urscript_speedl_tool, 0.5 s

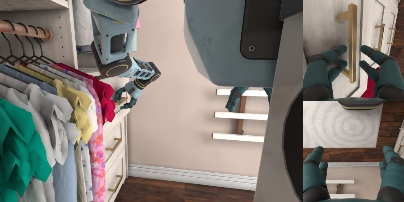R 314 144 521, 0 100 0, -99 0 17, 112, tips 19 -66 131, 19 66 131, -19 66 131, -19 -66 131. L -148 210 831, -66 70 28, 70 71 -12, 25, tips 19 21 131, 19 -21 131, -19 -21 131, -19 21 131. Camera 303, 0 23 97, 100 -1 0

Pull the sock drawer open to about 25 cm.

speedl(in_tool([0.000, 0.000, 0.000, 0.00, 0.00, 0.00]), a=5) # right
rq_move(0) # right
set_thumb([0.000, 0.000, 0.000]) # right
set_index([0.000, 0.000, 0.000]) # right
set_middle([0.000, 0.000, 0.000]) # right
set_ring([0.000, 0.000, 0.000]) # right
speedl(in_tool([0.000, 0.000, 0.000, 0.00, 0.00, 0.00]), a=5) # left
rq_move(237) # left
set_thumb([0.000, -0.016, 0.000]) # left
set_index([0.000, 0.012, 0.000]) # left
set_middle([0.000, 0.015, 0.000]) # left
set_ring([0.000, -0.015, 0.000]) # left
